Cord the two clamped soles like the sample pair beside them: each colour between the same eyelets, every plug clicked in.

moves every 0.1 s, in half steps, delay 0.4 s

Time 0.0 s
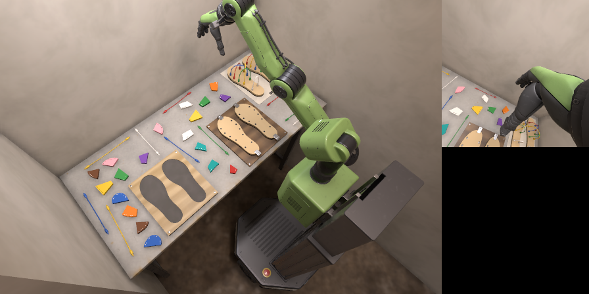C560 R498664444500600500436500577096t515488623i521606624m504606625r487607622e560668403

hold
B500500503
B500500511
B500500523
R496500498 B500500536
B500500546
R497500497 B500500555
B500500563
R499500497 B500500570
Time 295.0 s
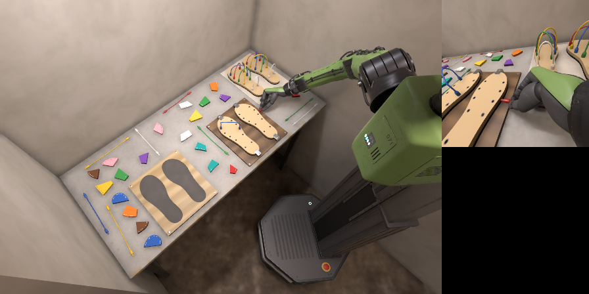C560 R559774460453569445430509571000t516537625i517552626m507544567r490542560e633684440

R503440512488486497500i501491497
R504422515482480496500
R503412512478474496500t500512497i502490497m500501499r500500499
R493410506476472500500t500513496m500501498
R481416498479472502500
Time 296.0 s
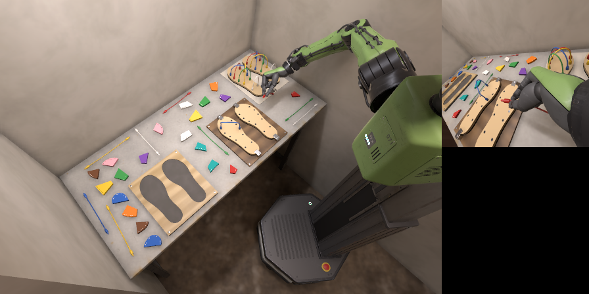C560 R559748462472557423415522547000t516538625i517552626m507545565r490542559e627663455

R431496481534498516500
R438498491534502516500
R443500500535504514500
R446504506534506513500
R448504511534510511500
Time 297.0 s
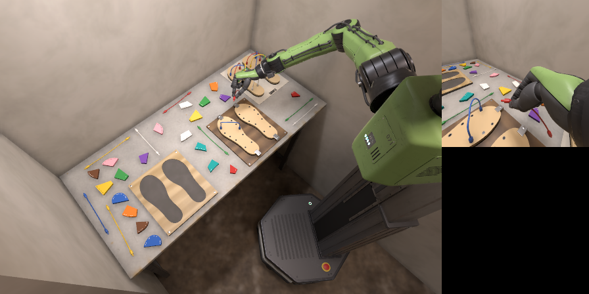C560 R521744456462585463411477539000t515538625i516553626m506545566r490542559e618668454

R462522520532518493500
R463524518532516488500
R464526512530516483500
R465524504526514477500
R465524499524510472500
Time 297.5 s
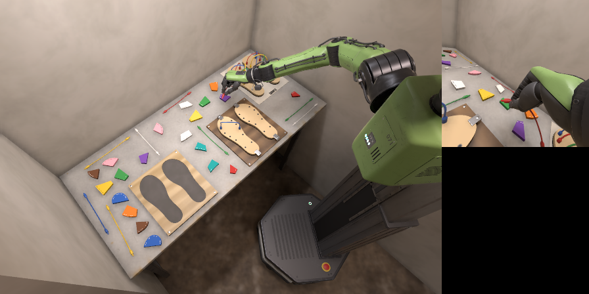C560 R510748463459591497416464541000t515538625i516553626m506545566r490542559e614682446

R466520493523506469500
R466514487518502466500
R469506481516500466500
R470500479511496466500
R471494478511492466500
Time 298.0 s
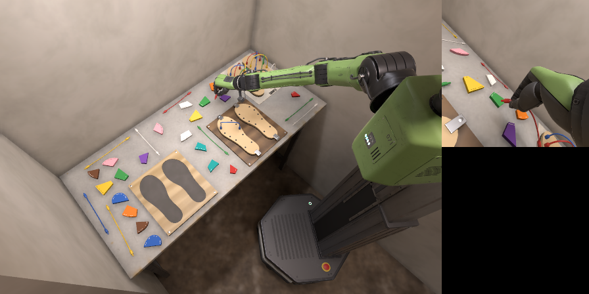C560 R502755466479595524415470543000t515538625i516553626m507545566r490542559e601695433

R471488478510490465500
R476484480507490470500
R483482485504492478500
R490486493502494486500
R495490497502496492500
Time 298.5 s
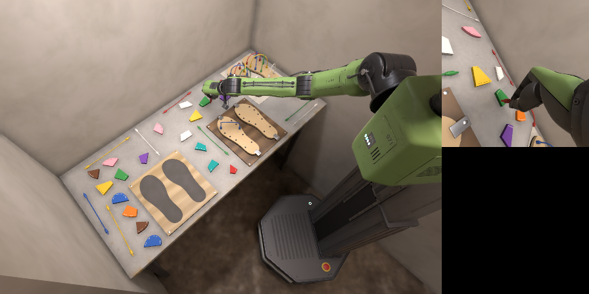C560 R495756461508593536407494537000t515538625i516553626m506545566r490542559e583698423

R498496499500498496500
R498498499
R501500498500500500500
R501500498
hold
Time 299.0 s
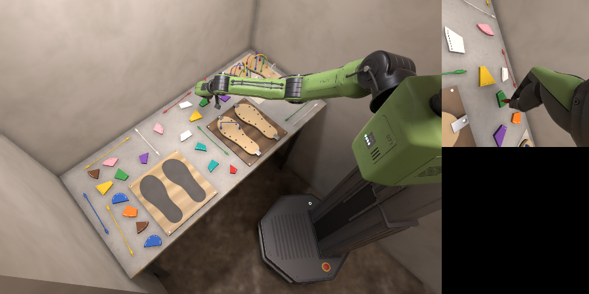C560 R492752459520590539405508532000t515538625i516553626m506545566r490542559e576696420

hold
B500500506
B500500521
R498500499 B500500541
R497500497 B500500556
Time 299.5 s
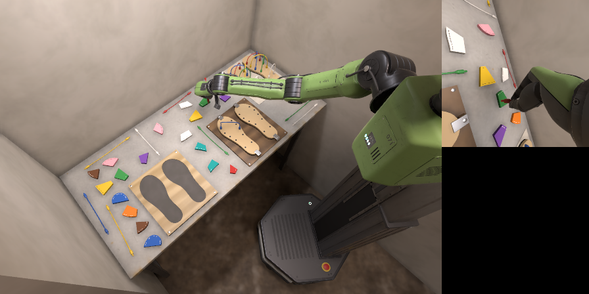C560 R491752459521590539405508532000t515538625i516553626m506545566r490542559e576696420

B500500563
R499498497 B500500562
B500500555
B500500542
B500500523
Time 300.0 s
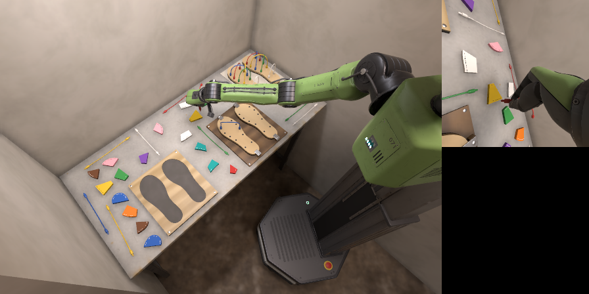C560 R477753440515590541402508519000t515538625i516553626m506545566r490542559e564696411

R501500503
R503502503
hold
R500500500
hold
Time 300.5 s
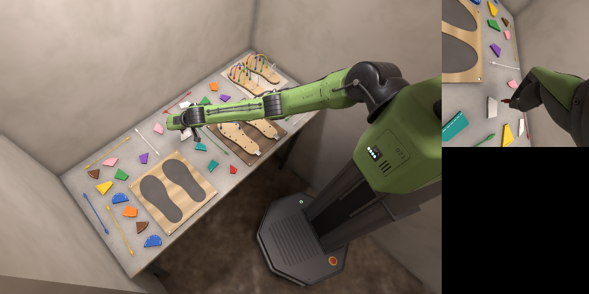C560 R463752414509590543400508504000t515538625i516553626m506545566r490542559e555696401

hold
hold
hold
hold
hold
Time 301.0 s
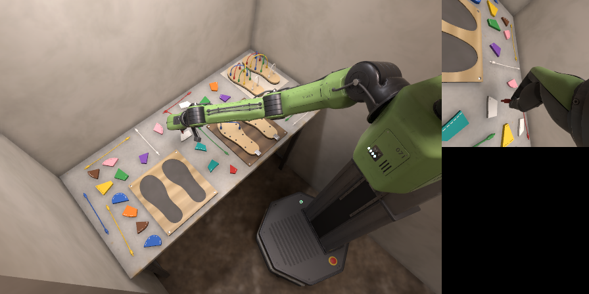C560 R463752415509590543400508505000t515538625i516553626m506545566r490542559e555696402

hold
hold
hold
hold
hold
